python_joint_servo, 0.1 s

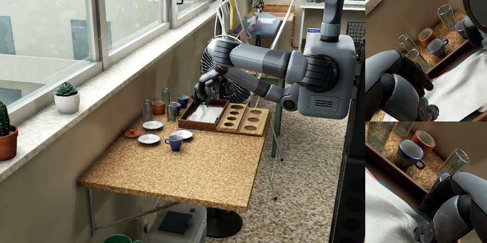R joints 13 18 7 100 22 -78 -3, 595 -352 37, -1 3 -100, 100 8 0, 24, tips 17 26 123, 25 67 124, 6 66 125, -14 66 121. L joints 98 16 -85 75 -113 71 -96, 517 -187 141, -7 -4 -100, -100 5 7, 24, tips 17 -26 123, 25 -67 124, 6 -67 124, -14 -66 121. Torso joints 736. Base. Camera 91 1618 794, 27 -88 -39, -96 -29 0
right.servo_j([0.231, 0.320, 0.122, 1.747, 0.385, -1.358, -0.055])
right.gripper.move(0.024)
right.move_thumb(0.017, 0.026, 0.123)
right.move_index(0.025, 0.067, 0.124)
right.move_middle(0.006, 0.066, 0.125)
right.move_ring(-0.014, 0.066, 0.121)
left.servo_j([1.704, 0.276, -1.486, 1.313, -1.973, 1.236, -1.681])
left.gripper.move(0.024)
left.move_thumb(0.017, -0.026, 0.123)
left.move_index(0.025, -0.067, 0.124)
left.move_middle(0.006, -0.067, 0.124)
left.move_ring(-0.014, -0.066, 0.121)
torso.move(0.736)
base.move(0.000, 0.000, 0.000)

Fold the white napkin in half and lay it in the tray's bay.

right.servo_j([0.224, 0.319, 0.122, 1.756, 0.385, -1.361, -0.055])
right.gripper.move(0.015)
right.move_thumb(0.017, 0.030, 0.123)
right.move_index(0.025, 0.063, 0.124)
right.move_middle(0.006, 0.061, 0.125)
right.move_ring(-0.014, 0.062, 0.121)
left.move_ring(-0.015, -0.066, 0.121)
